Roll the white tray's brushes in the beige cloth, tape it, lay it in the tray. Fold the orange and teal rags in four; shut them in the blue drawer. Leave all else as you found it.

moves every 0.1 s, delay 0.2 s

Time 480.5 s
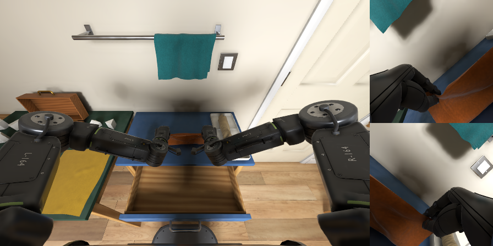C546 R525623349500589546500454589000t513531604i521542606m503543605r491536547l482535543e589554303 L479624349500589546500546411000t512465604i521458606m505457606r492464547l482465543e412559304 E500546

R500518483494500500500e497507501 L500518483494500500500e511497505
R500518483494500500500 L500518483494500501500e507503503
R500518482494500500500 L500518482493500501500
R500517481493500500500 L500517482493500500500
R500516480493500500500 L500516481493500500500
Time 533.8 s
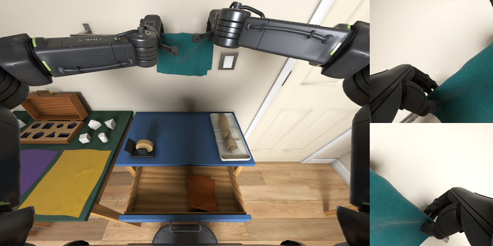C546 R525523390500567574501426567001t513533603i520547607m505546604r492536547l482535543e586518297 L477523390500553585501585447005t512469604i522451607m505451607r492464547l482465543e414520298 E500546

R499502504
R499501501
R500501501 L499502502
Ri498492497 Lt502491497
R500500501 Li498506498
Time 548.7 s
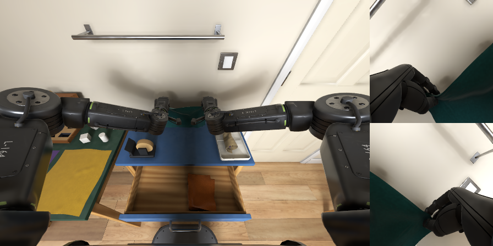C546 R525596374500578563500437578000t513533604i522543606m502543604r492536547l482535543e591547302 L478596375499578563501563422000t510466603i519458605m501458604r492464547l482465543e414545305 E500546

R500513488498500500500 L500514488498500500500
R500516485498500500500 L500516485498500500500
R500518484497500500500e501506500 L500517484497500500500e499506500
R500518482497500500500 L500517482497500500500e499506500
R500516481497500500500 L500516481497500500500e499507500
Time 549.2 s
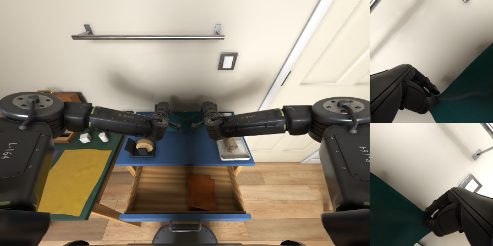C546 R525602370500580560500440580000t513533604i522543606m502543604r492536547l482535543e591550302 L478603370500580561501561420000t510466603i519458605m501458604r492464547l482465543e413548305 E500546

R500516480497500500500 L500516480497500500500e500508500
R500516480496500500500 L500517480496500500500e500507500
R500517481496500500500 L500517481496500500500
R500517481496500500500 L500517481496500500500
R500517481497500500500 L500517482497500500500
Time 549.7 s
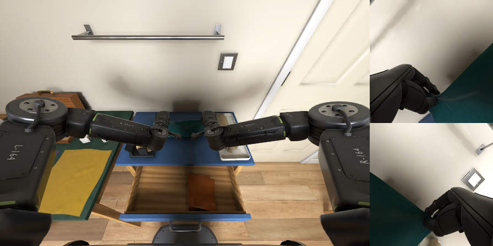C546 R525610362500583556500444583000t513533604i522543606m502543604r492536547l482535543e592553302 L478610362500583556501556417000t510466603i519458605m501458604r492464547l482465543e413551305 E500546

R500517482497500500500 L500517482497500500500
R500518482496500500500 L500518482496500500500
R500518483496500500500 L500518482496500500500e505505502
R500518483496500500500e498508500 L501518482495500500500e514488509
R500518483495500500500e497506501 L501518482495500500500e526473514
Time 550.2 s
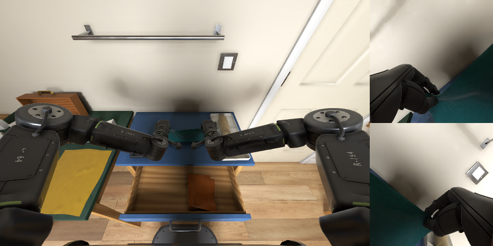C546 R525619353500586551500449586000t513533604i522543606m502543604r492536547l482535543e592558301 L478619354500586551501551414000t510466603i519458605m501458604r492464547l482465543e413556304 E500546

R500518482495500500500 L501518483495500500500e532470514
R501518482495500500500 L499517483495500500500e527479510
R500518482495500500500 L499517483495500500500e518493506
R500518483494500500500 L499518483494500500500e508502503
R499518483494500500500 L500518483493500500500
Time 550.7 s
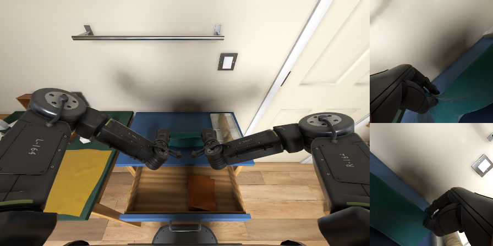C546 R525626346500589546500454589000t513533604i522543606m502543604r492536547l482535543e592561301 L478626347500589546500546411000t510466603i519458605m501458604r492464547l482465543e423547309 E500546

R499518483493500500500 L500518483493500500500e499513500
R500518482493500500500 L500518482493500500500m503511494e494517498
R500516481493500500500e498505500 L500516481493500500500e493517497
R500514480493500500500e491494506 L500514480493500500500e496512498
R499512479493500500500e484483512 L500511479493500500500t505478489e502504499
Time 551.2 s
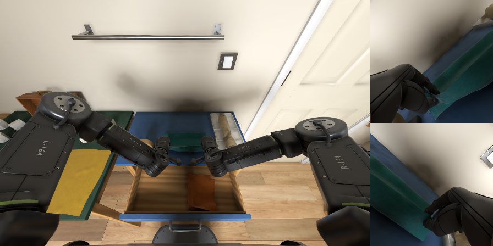C546 R525634339500593537500463593000t513533604i522543606m502543604r492536547l482535543e592565300 L478634339500593537500537407000t510466603i519458605m503457604r492464547l482465543e422552309 E500546

R499509480493500500500e480478514 L500510480494500500500e507499502
R500506482494500500500e481479512 L500507482495500500500e508496503
R501504487e486484509 L500504487496500500500e507496501
R501502490497500499500e490490505 L500502490497500500500e505495503
Re494495503 Le503499500
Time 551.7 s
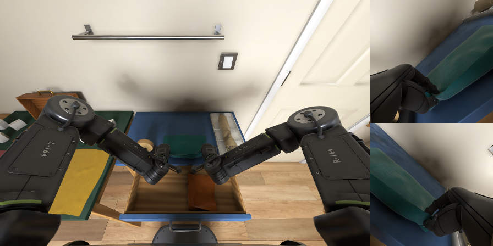C546 R525638331499596528500472596000t513533604i522543606m502543604r492536547l482535543e585557305 L479639332500596529501529404000t511466603i519458605m503457605r492464547l482465543e424553309 E500546

hold
hold
L500499499
hold
hold
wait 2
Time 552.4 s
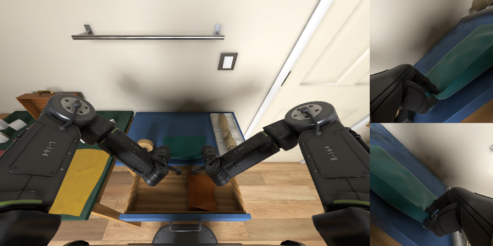C546 R525638330500596527500473596000t513533604i522543606m502543604r492536547l482535543e584556306 L479639330500596527501527404000t511466603i519458605m503457605r492464547l482465543e425552310 E500546

R500500500
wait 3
Rt503521490i495488495m502491495r500500501 Lt505481491i497511495m501510494r500500501
Rt501509496i497498498m503499498r500500503l501499503 Lt503493497i499501498m501501498r500500503l501501503
Rt500495500i499509500m503510500r500498507l501498506 Lt502507501i501488501m501490500r500502507l501502506
Rt500489501i499513500m503514501r500499505l500499504 Lt502512502i502487500m502487501r500501505
R499500499t500487501i499513499m502513501l500499502 Lt501515502i501488499m502487501
Rt500491501i499508499m501507501r500500502l500500501 Lt500509501i501494499m501493501r500500502
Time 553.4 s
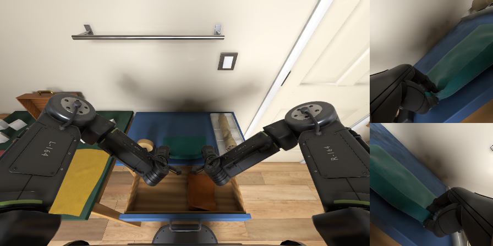C546 R525639330500596527500473596008t513530604i521550606m504551604r492534553l483533547e584556306 L478639330500596527501527404008t512470604i519449606m504449605r492466553l483467548e425552310 E500546

Rt500497501i499502500m501502501 Lt500503500m500498500r500501502l500500501
Rl500500501 Li500501500r500500502l500500501
Rt500501500m500499500r500500501l500500501 Lr500500501l500500501
Rl500500501 Lr500500501l500500501
Rl500500501
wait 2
R501494500501499500500t500494500i500505500m500505500 L500494500500502500500t500506500i500493500m500494500
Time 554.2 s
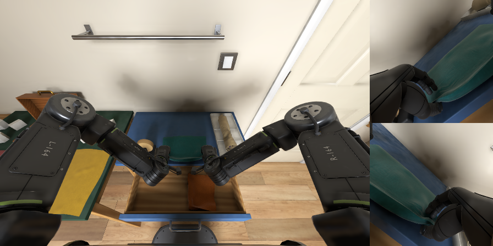C546 R525639330500596527500473596021t513522605i520556606m505557605r492534555l482533549e584556306 L478639330500596527501527404022t513478604i520444605m505443605r492466556l482467550e425552309 E500546

R501488500501496500500t500489500i500511500m500511500e512495495 L499489500500504500500t500512500i500488500m500489500e489495497
R501484501500493500500t500484500i500516500m500516500e518493492 L499483502500507500500t500516500i500484500m500485500e481494494
R500483502500491500500e520491491 L500482504500510500500e474495490
R499484502499489500500e521492489 L501481507500512500500e474494488
R498485502499488500500e521495488 L502483510500513500500t500502500e473494488
R496488502499487500500e522499487 L503485513500514500500e477495488
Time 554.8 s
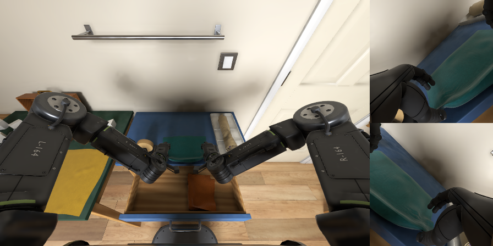C546 R525634331498596527492473596052t513507605i520572606m505572605r492534555l482533550e590553303 L478634332502596527492527404053t512493605i520428605m505428605r492466556l482467550e417550307 E500546

R496490502499488500500e519502488 L504487515500514500500e477499488
R495492502499488500500e516505488 L505489516500515500500e480500488
R495493502499488500500e515504489 L505491516499514500500e483502490
R496496501499489500500e512505491 L505494514499512500500e487502494
R497497501499491500500e509503493 L505495512500510499500e493502496
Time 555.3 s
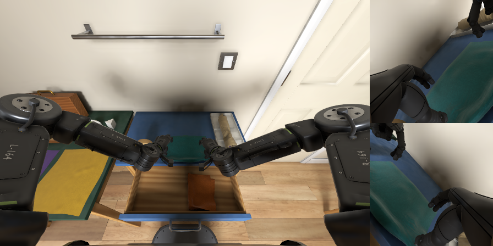C546 R523629332494597524475475593055t513505605i520573606m505573605r492534555l482533550e598554298 L480628338507596525472526408055t512494605i520427605m505427605r492466556l482467550e408548302 E500546

R497499501499494500500 L504497509500508499500e493503496
R498499500500496500500e505505496 L502498506500506499500e495504497
L500499503500503500500e498505498
L500499501
hold
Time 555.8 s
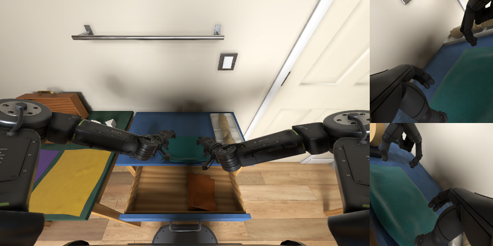C546 R522629332492597522464476590055t513505605i520573606m505573605r492534555l482533550e601556295 L482627342511597523460526412055t512494605i520427605m505427605r492466556l482467550e405550300 E500546

hold
R498499499499497500500 L502500501499503500500
R497499499498494500500 L503500503498506501500e500500500
R495498499497491499500 L506499507497511501500
R493497498496488498500 L507499509496514502500
